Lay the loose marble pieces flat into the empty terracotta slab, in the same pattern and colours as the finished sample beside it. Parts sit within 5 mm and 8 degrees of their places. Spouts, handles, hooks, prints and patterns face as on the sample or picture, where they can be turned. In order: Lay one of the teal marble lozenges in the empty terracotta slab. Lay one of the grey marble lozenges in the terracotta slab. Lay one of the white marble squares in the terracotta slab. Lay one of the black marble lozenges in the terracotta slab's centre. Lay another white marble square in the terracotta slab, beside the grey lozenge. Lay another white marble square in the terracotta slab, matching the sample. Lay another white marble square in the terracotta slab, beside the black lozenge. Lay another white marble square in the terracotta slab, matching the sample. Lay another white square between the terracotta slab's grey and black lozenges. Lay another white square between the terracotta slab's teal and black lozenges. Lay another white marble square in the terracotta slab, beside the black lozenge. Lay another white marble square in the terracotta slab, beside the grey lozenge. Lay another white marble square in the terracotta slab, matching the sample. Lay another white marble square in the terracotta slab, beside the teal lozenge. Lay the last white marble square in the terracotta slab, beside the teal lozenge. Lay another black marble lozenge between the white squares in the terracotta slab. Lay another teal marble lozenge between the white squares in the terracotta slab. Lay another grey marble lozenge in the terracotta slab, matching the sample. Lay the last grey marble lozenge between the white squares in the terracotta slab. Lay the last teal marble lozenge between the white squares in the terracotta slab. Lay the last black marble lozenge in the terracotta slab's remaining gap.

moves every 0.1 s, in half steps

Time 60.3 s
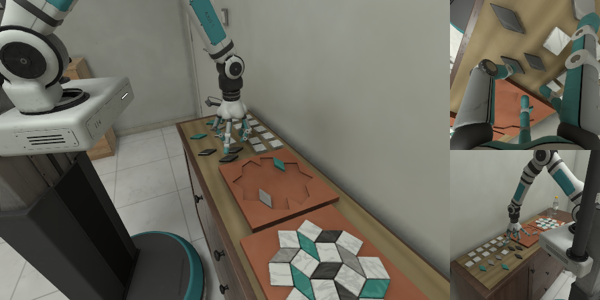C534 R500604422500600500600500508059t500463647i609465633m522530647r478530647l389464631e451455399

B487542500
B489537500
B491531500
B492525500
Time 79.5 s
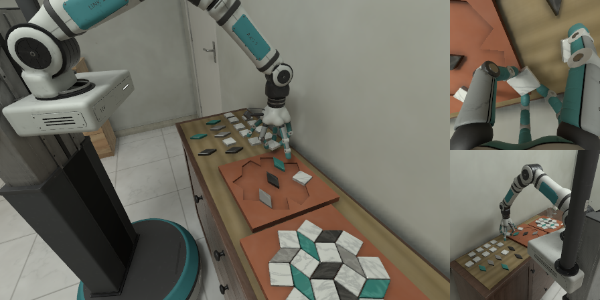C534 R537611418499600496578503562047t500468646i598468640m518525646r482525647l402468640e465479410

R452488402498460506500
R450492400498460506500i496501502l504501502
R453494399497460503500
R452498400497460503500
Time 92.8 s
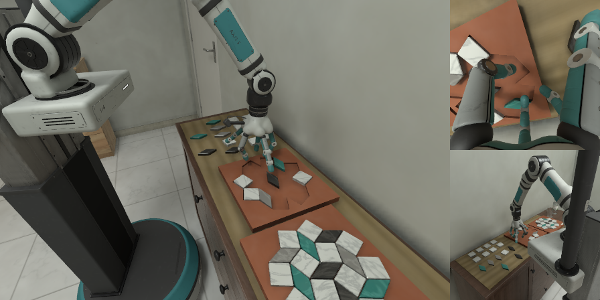C534 R520612408494600496581507558059t500462646i611464631m522530647r478530647l387463629e460469404

R541500599503512497500
R541502599503512497500
R541504599504512495500i502499498
R539506599504512495500
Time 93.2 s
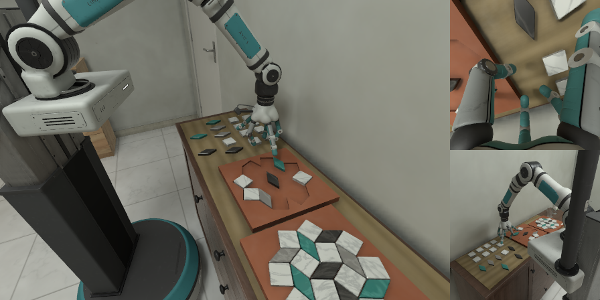C534 R530613431496600498587504550059t500462646i612464630m522530647r478530647l387463629e462477415

R537508593502512494500
R533512581502512494500
R528516566503512497500
R519518546503508497500
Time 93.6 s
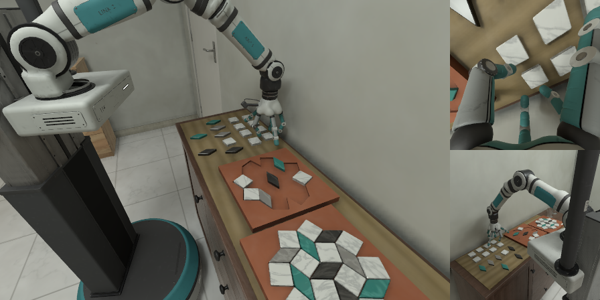C534 R538616450499600499591501541059t500462646i613463629m522530647r478530647l387463629e464487424

R511516528501506496500i499500500
R504508512
R499502502i500500499
Ri502500498
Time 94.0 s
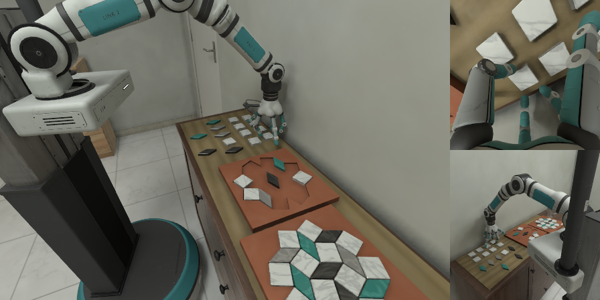C534 R539618454500600500592500539059t500462646i609464633m522530647r478530647l387463629e465491426

Ri502499498
R499500497t500501500i504499497m499499500r502499500
R499516497502502501500t500505500m497496500r504496500
R499528497502504501500
R499520497t500505500m497496500r503496500
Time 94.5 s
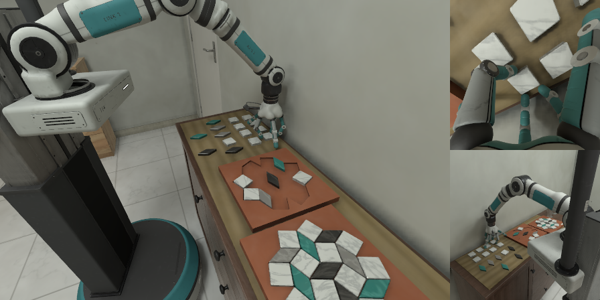C534 R540621454500600500593500538053t500465646i612464630m520528647r480528647l387463629e466494426

Rt500505500m497496500r503496500
R497502497t500499500m499499500r500501500
Rt500503499i499500501m499498499r502497499l501500501
Rt500506498i495502505m497496498r503496498l505502505
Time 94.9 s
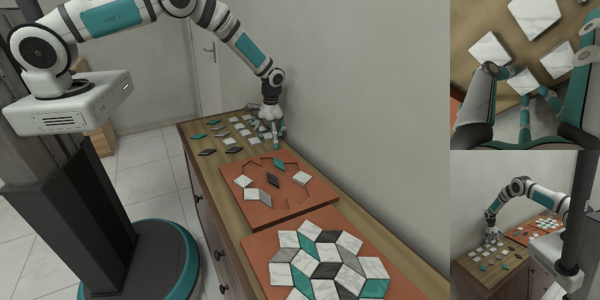C534 R540622454500600500593500537049t500467647i613463629m519526647r481526647l387463629e466494426

Rt500506498i494502505l506502505
Rt500506498i494502505r503495498l506502505
R496500499i494502505l506502505
R496494499i494502505m498496499l506502505
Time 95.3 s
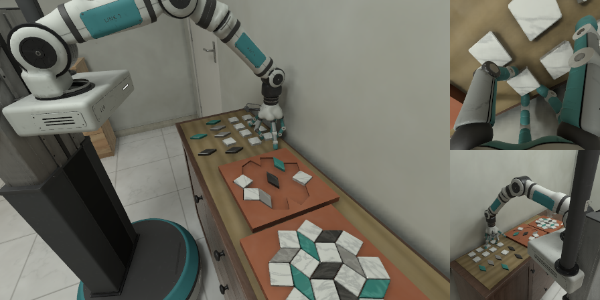C534 R540622453500600500593500537047t500468646i606466635m518526646r482525646l394466635e466495426

R495486496i494502505r502495499l506502505
R495472492500496500500i498501502l505502504
R494462481500490500500l502501501
R489462462500480500500l499500499
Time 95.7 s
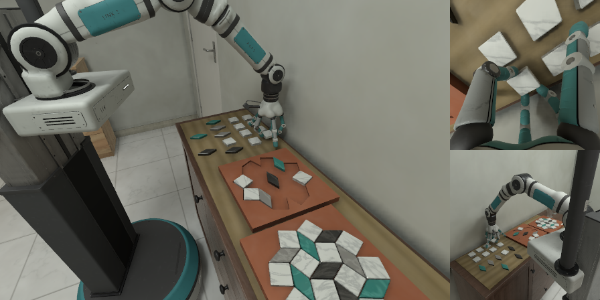C534 R539618452500600500591500541047t500468646i601468639m518526646r482525647l400468640e465490424

R483466442500472500500l499499499
R478470419500464500500i501499499m499496498l502500501
R472476404500456500500
R470482392500454500500
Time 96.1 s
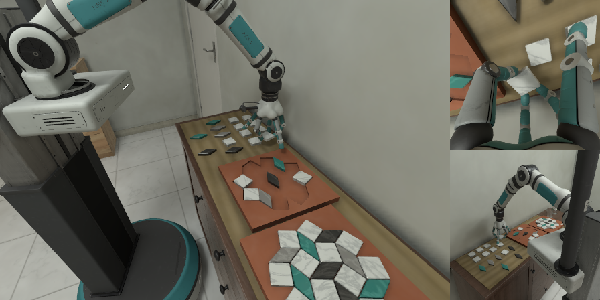C534 R535612435500600500577500564047t500468647i600468640m518525646r482525647l401468640e463478416

R468488387500454500500m499496499r501495498l503501502
R468494387500452500500
R467498389500452500500
R469500390498454499500
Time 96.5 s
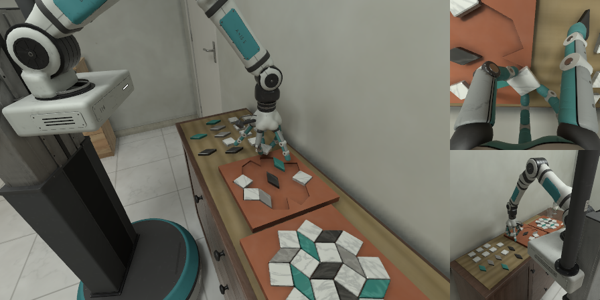C534 R528611410500600501549499587047t500467647i599468640m518525646r482525646l404468642e461471403

R470502394498454499500
R474506406499456502500
R478510423499458502500
R484512447498466499500
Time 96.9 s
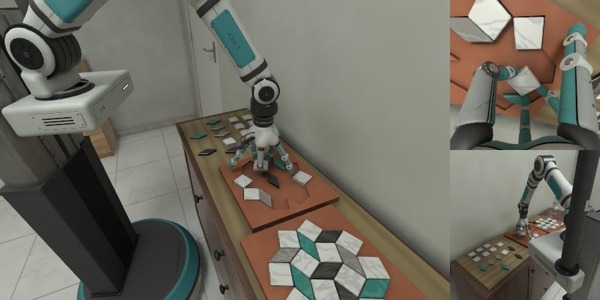C534 R522612390500600501517499599047t500467647i599468640m518525646r482525646l404469642e460469392

R489512466498478499500
R494506483500488500500
R498500495500496500500
R498498499
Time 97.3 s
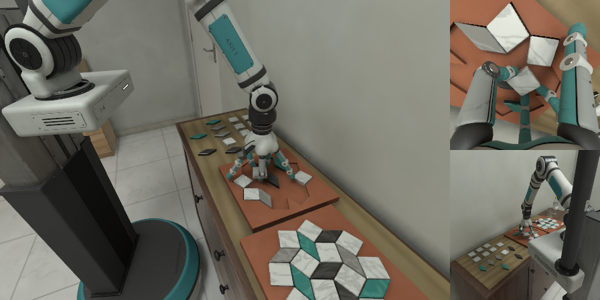C534 R521614385500600501506499600047t500467647i599468640m518525646r482525646l404469642e460469390

hold
hold
R499502502t500505498i503499498m501496499r500496498l499500499
R501506503i504499497m501497500r500496499
